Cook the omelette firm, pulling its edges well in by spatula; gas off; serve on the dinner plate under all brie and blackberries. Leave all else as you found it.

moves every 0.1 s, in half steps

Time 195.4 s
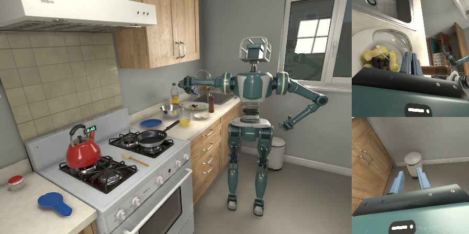C520 R743696690532542585593502463034e777619638 L552628779575562523557458429006e524578694

L487494515500508535500
L484496518501510534500
L481496524501510534500
L478498527501510534500
L477500529502510532500
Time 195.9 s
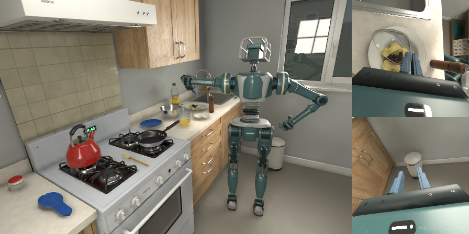C520 R743696690532542585593502463034e777619638 L547627784553583518561478424006e524577700

L475500530502512532500
L472502534501512534500
L471506536501512534500
L471508538501512534500
L469508537501512534500
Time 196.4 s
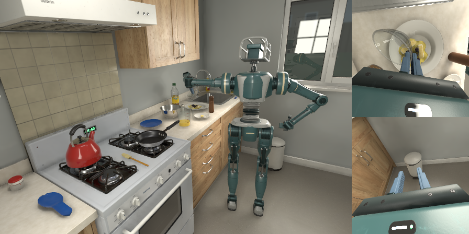C520 R743696690532542585593502463034e777619638 L540628792529595514556495418006e527581712

L468510539501514534500
L468512541501514534500
L467516543503512534500
L465518542503512534500
L466520540501512534500
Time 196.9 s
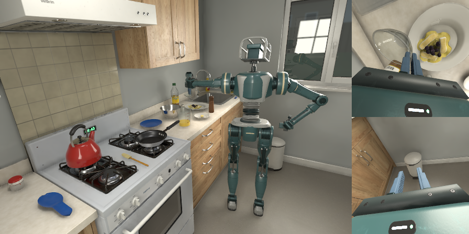C520 R743696690532542585593502463034e777619638 L530631805497599513543514411006e532587723

L466522540501512534500
L468526539503510534500
L469530537502508536500
L472534534502508536500
L474536532500508535500
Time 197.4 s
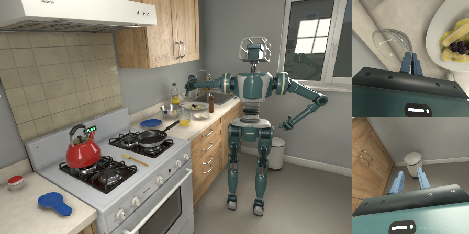C520 R743696690532542585593502463034e777619638 L522639815467593516528526408006e537592732

L476542526500506535500
L480548521501504534500
L488548513502502523500
L495544505503502511500
L498534499
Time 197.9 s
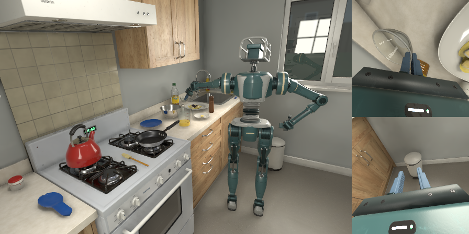C520 R743696690532542585593502463034e777619638 L517651820446582518518533407006e542597736

L500522500
L502510501
hold
hold
hold
L500500500
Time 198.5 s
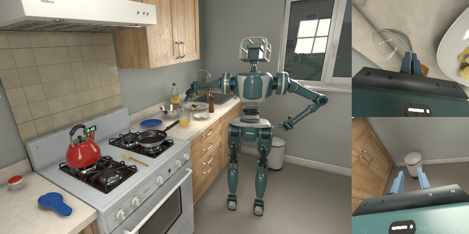C520 R743696690532542585593502463034e777619638 L517654820446582519518533407006e542598736

L500504500
L500508500
L500508500
L500506500
L500506500
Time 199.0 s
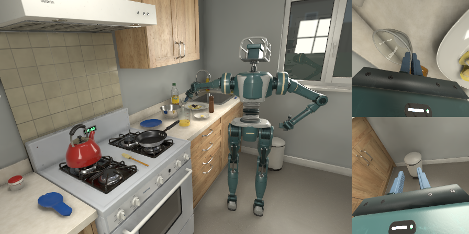C520 R743696690532542585593502463034e777619638 L517656821446582519518533407006e542599737

L500508500
L500500500
L500498500
hold
hold
hold
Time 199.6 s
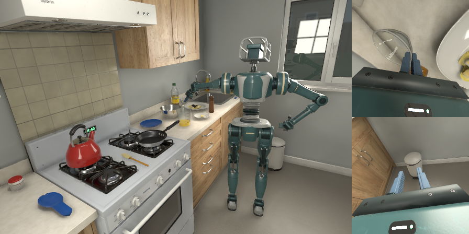C520 R743696690532542585593502463034e777619638 L517656820446582519518533407006e542599737

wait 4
L501500498500500500515
hold
hold
L500500500
hold
hold
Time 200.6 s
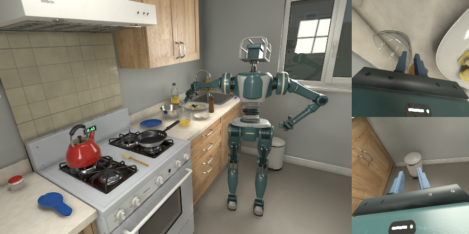C520 R743696690532542585593502463034e777619638 L517656820446582519518533407021e542599736

L507488498
L514476496
L522464494
L528458489
L535452485497500497500
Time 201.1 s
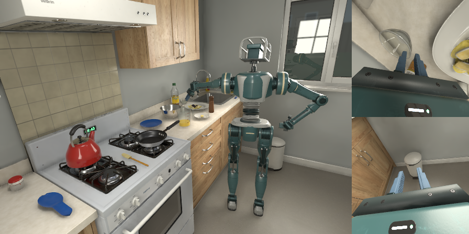C520 R743696690532542585593502463034e777619638 L522649819446582519518533407021e540596735

L545446481494500492500
L555444474491502487500
L563442468488504482500
L568440465488504478500
L566442465488504478500
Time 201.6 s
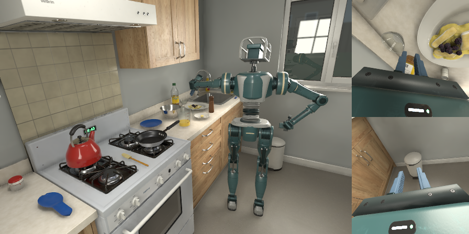C520 R743696690532542585593502463034e777619638 L537634811457590513519523405021e538592733

L556450470488504482500
L541462478489502487500
L524482490494500492500
L507496498
hold
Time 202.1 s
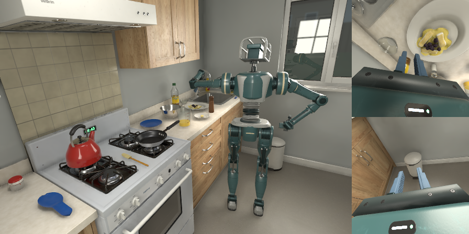C520 R743696690532542585593502463034e777619638 L546626806467594507519514403021e539590734

hold
hold
hold
hold
hold
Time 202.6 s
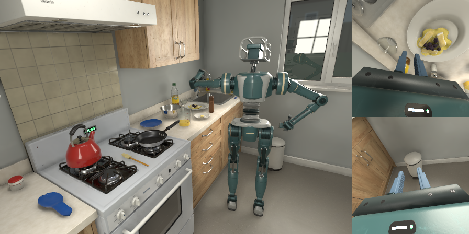C520 R743696690532542585593502463034e777619638 L546626806467594507520514403021e539590734

hold
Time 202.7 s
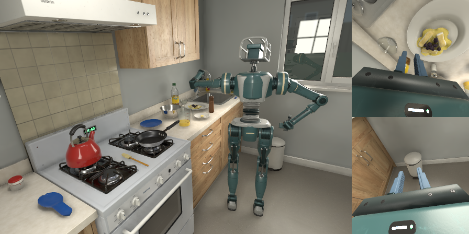C520 R743696690532542585593502463034e777619638 L546626806467594507520514403021e539590734

hold
hold
hold
hold
hold
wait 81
done
